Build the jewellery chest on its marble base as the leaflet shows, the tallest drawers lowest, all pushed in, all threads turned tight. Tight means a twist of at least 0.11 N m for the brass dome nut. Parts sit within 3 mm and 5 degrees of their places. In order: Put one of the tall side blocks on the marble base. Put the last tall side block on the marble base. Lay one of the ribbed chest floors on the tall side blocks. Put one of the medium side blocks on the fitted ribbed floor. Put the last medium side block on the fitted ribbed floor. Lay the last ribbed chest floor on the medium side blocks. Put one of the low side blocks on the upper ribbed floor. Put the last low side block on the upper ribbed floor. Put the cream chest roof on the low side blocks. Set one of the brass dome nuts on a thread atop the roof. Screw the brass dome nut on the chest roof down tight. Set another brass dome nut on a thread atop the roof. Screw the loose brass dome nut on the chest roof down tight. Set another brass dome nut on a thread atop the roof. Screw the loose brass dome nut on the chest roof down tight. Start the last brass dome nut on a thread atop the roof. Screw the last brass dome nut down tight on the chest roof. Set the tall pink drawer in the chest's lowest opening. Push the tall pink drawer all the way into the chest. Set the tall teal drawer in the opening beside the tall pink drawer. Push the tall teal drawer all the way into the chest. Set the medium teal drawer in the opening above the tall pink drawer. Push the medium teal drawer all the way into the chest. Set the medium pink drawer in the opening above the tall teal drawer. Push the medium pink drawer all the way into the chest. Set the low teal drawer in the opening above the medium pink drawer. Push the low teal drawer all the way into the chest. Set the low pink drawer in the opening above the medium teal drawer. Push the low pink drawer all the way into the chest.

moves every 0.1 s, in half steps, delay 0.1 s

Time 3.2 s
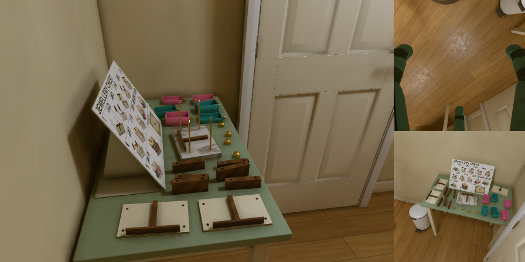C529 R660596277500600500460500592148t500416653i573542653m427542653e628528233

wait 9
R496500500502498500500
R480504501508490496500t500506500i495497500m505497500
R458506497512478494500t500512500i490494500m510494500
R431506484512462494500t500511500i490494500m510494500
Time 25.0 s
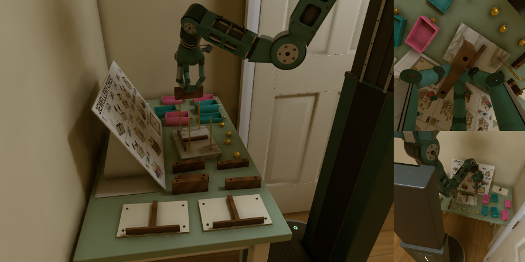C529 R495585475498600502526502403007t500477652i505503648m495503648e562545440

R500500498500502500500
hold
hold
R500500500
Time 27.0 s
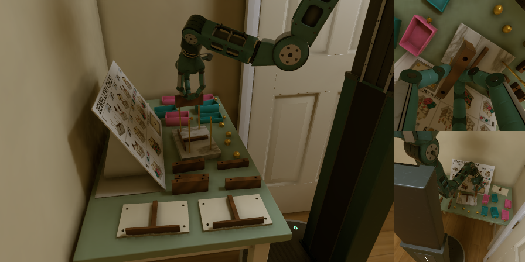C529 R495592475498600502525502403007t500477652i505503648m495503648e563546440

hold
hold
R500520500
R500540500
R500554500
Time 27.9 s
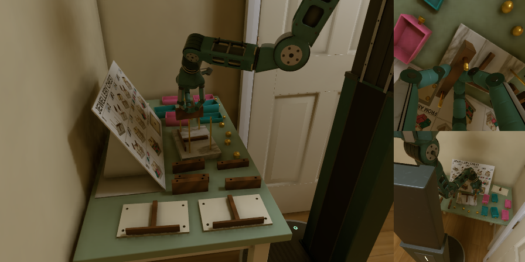C529 R495606475498600501525502403007t500477652i505503648m495503648e564546440

R500546500
R500534500
R500522500t500528485i477487480m523487480
Rt500510496i491495494m508495494
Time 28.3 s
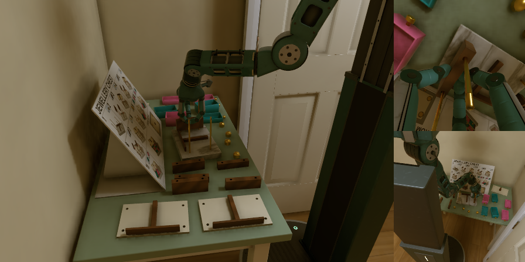C529 R495616475498600501525502403007t500477652i505503648m495503648e563545440

Rt500499500i501500500m499500500
Rt500499500
Rt500499500i501501500m499501500
R500500500t500499500i501501500m499501500
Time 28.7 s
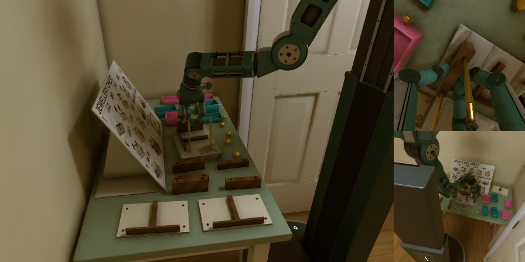C529 R495618475498600502525502403011t500474653i507504649m493504649e563545440

Rt500497500i503502500m497502500
Rt500497499
hold
Rt500501500i508504502m492504502
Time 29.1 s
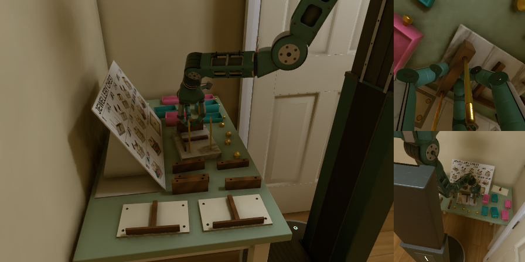C529 R495618475498600502525502403017t500471653i509505649m490506649e563545440

Rt500503500i509505503m491505503
Rt500504500i509505503m491505503
Rt500503500
Ri503502501m497502501
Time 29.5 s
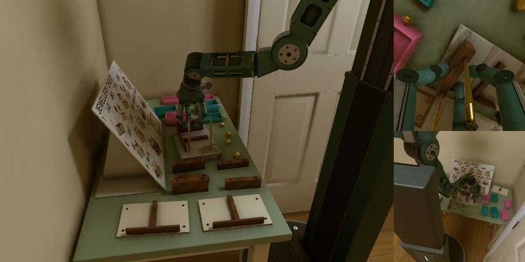C529 R495618475498600502525502403028t500473652i518510651m482510651e563545440

hold
R500496500
R500478498
R502454498
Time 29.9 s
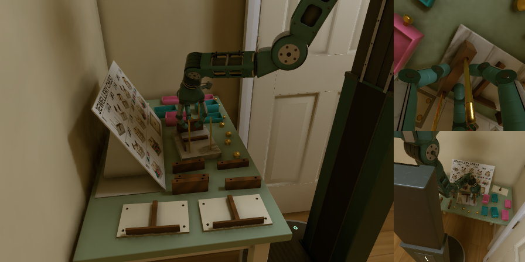C529 R495617475498600502525502403032t500475653i520512652m479512652e563545440

R500428500
R500410500t500498500i503502500m497502500
R500400500t500496500i504502500m496502500
R498402494i504502500
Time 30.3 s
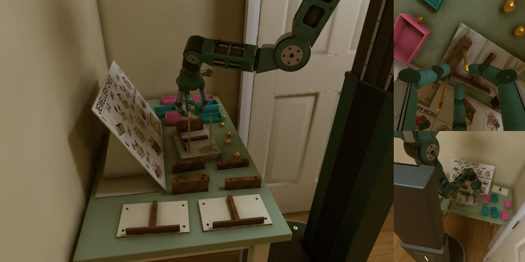C529 R495603475497600502525502403033t500475653i521512652m479512652e564546440

R489416468
R480438437498502498500
R475468413
R475494401500504498500
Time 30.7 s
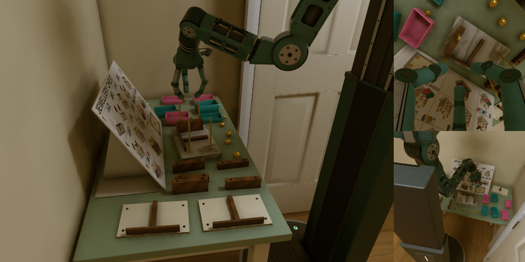C529 R493585468497600501524502403040t500471653i525514652m476514652e561545438

R481510397500504498500
R487518398498504500500
R493522400498504500500
R497524400498504498500
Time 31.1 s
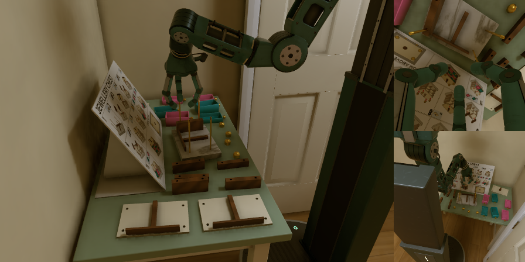C529 R489586447498600501522502402041t500471653i525514652m476514652e558544431

R501526400498504498500
R505528398498504500500
R513530400498504500500
R517534405498504498500
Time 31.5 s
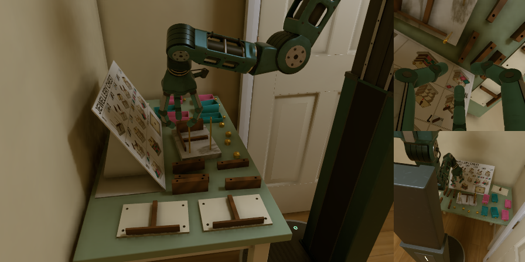C529 R489592425499600501518501402041t500471653i525514652m476514652e556543423

R521542409498504498500
R523550417498504500500
R522560431498504500500
R518562449
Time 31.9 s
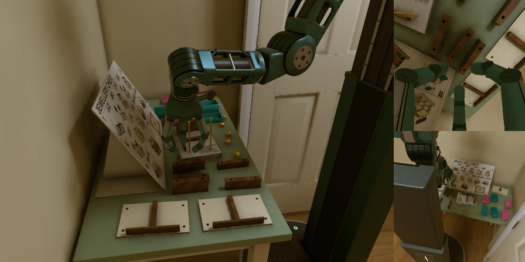C529 R493601406500600501515501401041t500471653i525514652m476514652e556541416

R511554470
R504540488
R502522496
hold
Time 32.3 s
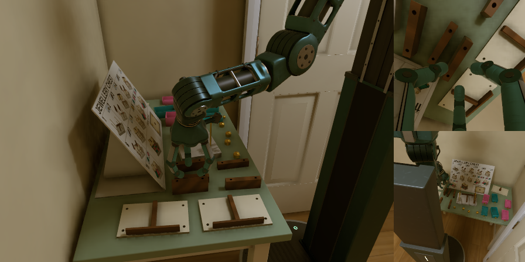C529 R496611398500600500514501401041t500471653i525514652m476514652e555540412

hold
hold
R500522502
R498544502
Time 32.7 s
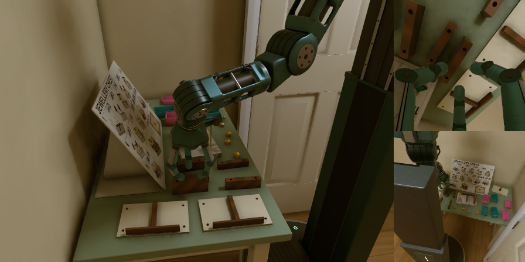C529 R496613398500600500514500401041t500471653i525514652m476514652e555540412

R498548502
R498538500
R500522500
hold
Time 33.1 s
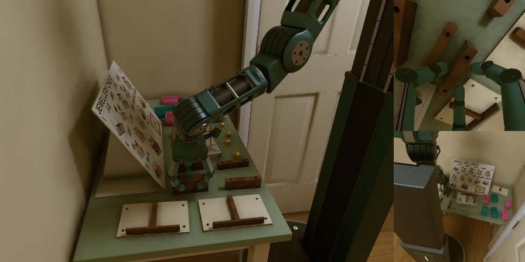C529 R496622398500600500514500401041t500471653i525514652m476514652e551537410

R502500500
Rt500503500i498499500m502499500
Rt500505500i496498500m504498500
Rt500505500
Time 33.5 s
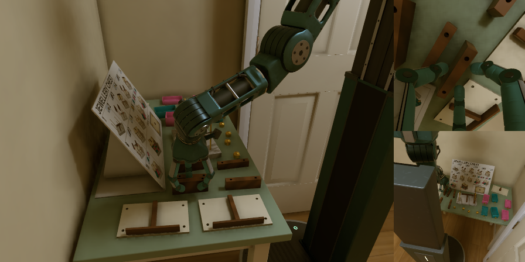C529 R496623398500600500514500401040t500472653i525514652m476514652e551537410

Rt500505500i496498500m504498500
Rt500505500i496498500m504498500
Rt500505500i496498500
Rt500505500i496498500m504498500
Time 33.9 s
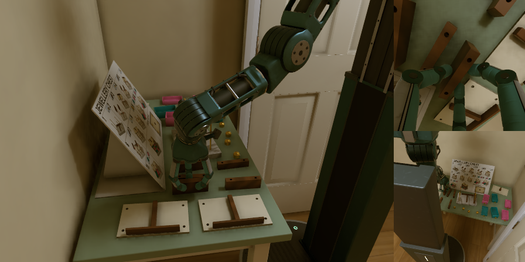C529 R496623398500600500514500401027t500479653i519511652m481511652e551537410

Rt500501500i496498500m504498500
Rt500500499i496497500m499500500
Ri495497500
Ri495497500
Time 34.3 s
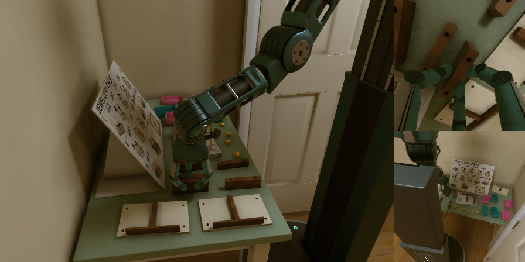C529 R496623398500600500514500401023t500479653i516509653m482510652e551537410

Rt500514494i485492491m516491492
Rt500527486i472484478m531482479
Rt500535477i465480466m538478468
R500496500t500537476i470482472m529483476
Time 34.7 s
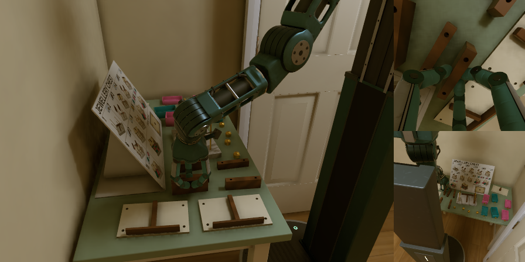C529 R496623398500600500514500401010t500478653i508504649m492505648e551537410

R500484500t500537477i475484478m523486481
R500470500t500538476i477484479m521486482
R498466500i477484479m521485482
R500472500i478483479m521485482
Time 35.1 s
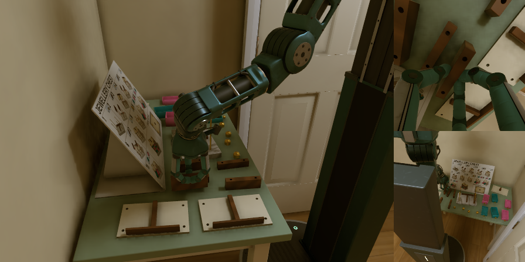C529 R496619398500600500514500401008t500477653i506503648m494503647e552538411

R500484500i478482479m520484482
Ri479482479m520484482
Rt500538475i479481479m519483482
Ri480481479m519483482
R500496500t500539475i480480480m518483483
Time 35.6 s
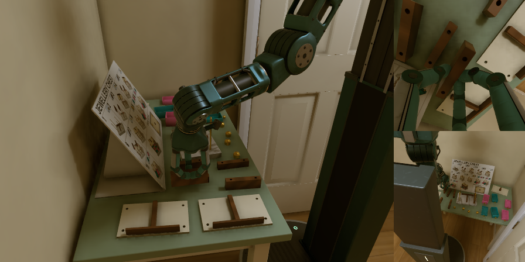C529 R496616398500600500514500401008t500477653i506503648m494503647e554539412

R500478504i481480480m518482483
R502458510t500539474i481480480m517482483
R505438524500498500500i481479480m517482484
R509428540i482479480m516482484
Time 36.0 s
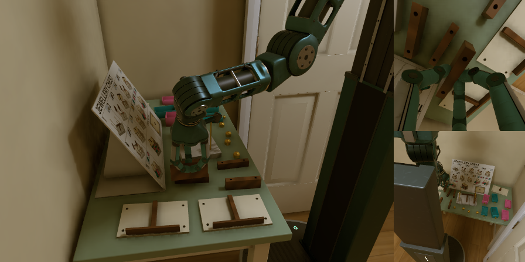C529 R496610400500600500515500401008t500477653i506503648m494503647e555540413

R512428558502496500500i482479481m515482485
R514432571502494500500i483479481m515482485
R515440581502494500500t500540473i483478481m514482485
R515448585502494502500i484478482m514481486
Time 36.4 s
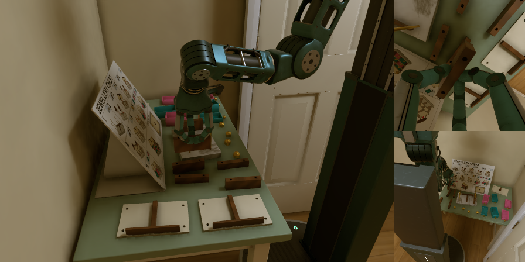C529 R499595412499600500518501402008t500477653i506503648m494503647e562544419

R515452587502494502500i484478482m513481486
R517454585502494500500i485478482m512481486
R517464581504494500500t500540472i485477482m512481487
R516480573i486477483m511481488
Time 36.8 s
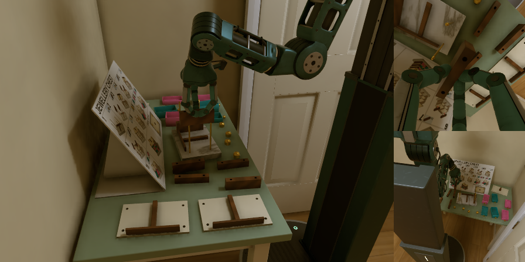C529 R502584431498600501522501403008t500477653i506503648m494503647e568547426

R510500550502498502500i486477483m511481488
R505514528i487477483m510481488
R502514510500498500500i487477484m509480489
Ri487477484m509480489
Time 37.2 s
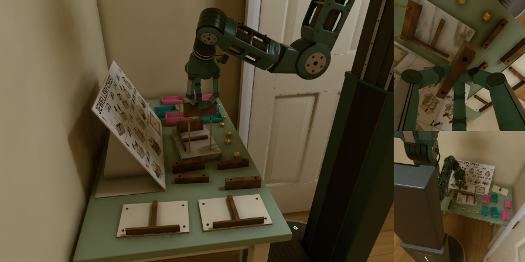C529 R504585440497600502524502403008t500477653i506503648m494504647e572548430

R500502500502500500500t501540472i487477484m508479489
R500500500i487478484m508479489
Rt501541471i487478484m508479489
Ri487478484m508479489
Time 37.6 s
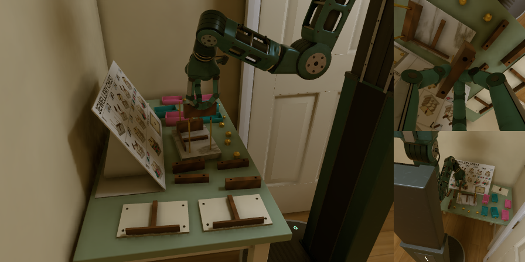C529 R504585440497600503524503403008t500477653i506503648m494504647e572548430

R500502500498500500500i487478484m508479489
R500506500t501541471i487478484m507479489
R500508500498500500500t501541471i487478485m507479490
R500506500t501541471i487478485m507479490
R500508500t501541471i487478485m507479490
